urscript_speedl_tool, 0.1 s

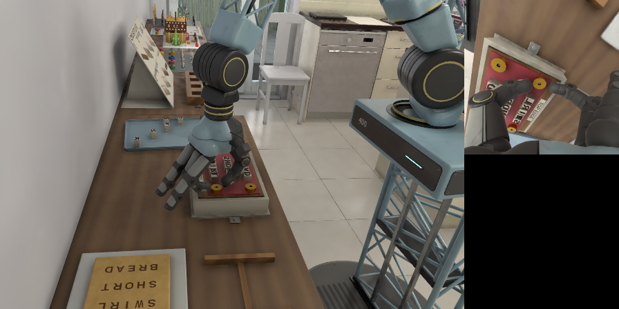R -7 476 707, 1 100 0, -84 1 -54, 30, tips 0 -30 161, 30 124 157, 0 23 160, -30 119 162. Base. Camera 545, 3 48 87, 100 -7 0

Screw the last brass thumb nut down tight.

speedl(in_tool([0.004, -0.003, 0.009, -0.04, -0.03, -0.62]), a=5)
rq_move(203)
set_thumb([0.000, 0.028, -0.014])
set_index([0.000, 0.000, 0.000])
set_middle([0.000, 0.000, 0.000])
set_ring([0.000, 0.000, 0.000])
set_base([0.000, 0.000, 0.00])
